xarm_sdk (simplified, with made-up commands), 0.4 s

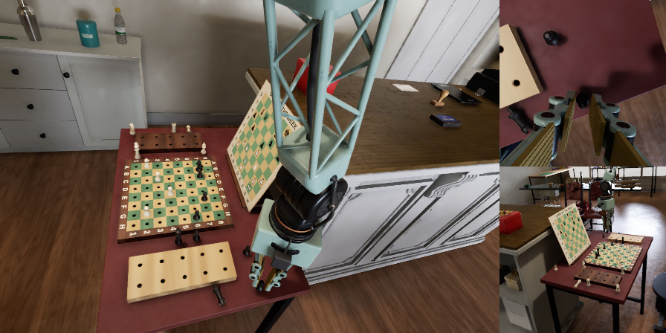R 232 -616 60, 0 0 -100, -49 -87 0, 21. Base. Camera 3 -395 662, 69 -32 -65, -27 -94 19
arm.set_servo_cartesian([232.0, -616.1, 59.8, 179.8, 0.1, -29.0])
arm.set_gripper_position(101)
base.move(0.0, 0.0, 0.0)

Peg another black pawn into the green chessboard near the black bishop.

arm.set_servo_cartesian([232.0, -616.2, 48.8, 179.8, -0.1, -29.1])
